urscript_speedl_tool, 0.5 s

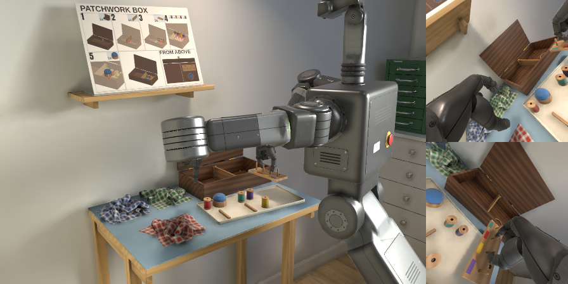R 204 480 1409, 11 99 9, -63 0 78, 25, tips 15 20 124, 15 73 125, 6 45 63, -10 43 56, -22 41 51. L -75 432 1242, -6 94 33, 18 34 -92, 73, tips 15 -2 125, 24 -90 126, 6 -91 125, -10 -40 66, -21 -39 60. Base. Camera 604, 0 26 97, 100 2 0

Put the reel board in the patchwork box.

speedl(in_tool([-0.020, 0.070, -0.009, -0.05, 0.00, -0.46]), a=5) # right
rq_move(229) # right
set_thumb([0.000, 0.000, 0.000]) # right
set_index([0.000, 0.000, 0.000]) # right
set_middle([0.000, 0.000, 0.000]) # right
set_ring([0.000, 0.000, 0.000]) # right
set_little([0.000, 0.000, 0.000]) # right
speedl(in_tool([0.000, 0.000, 0.000, 0.00, 0.00, 0.00]), a=5) # left
rq_move(60) # left
set_thumb([0.000, 0.000, 0.000]) # left
set_index([0.000, 0.000, 0.000]) # left
set_middle([0.000, 0.000, 0.000]) # left
set_ring([0.000, 0.000, 0.000]) # left
set_little([0.000, 0.000, 0.000]) # left
set_base([0.000, 0.000, 0.000])
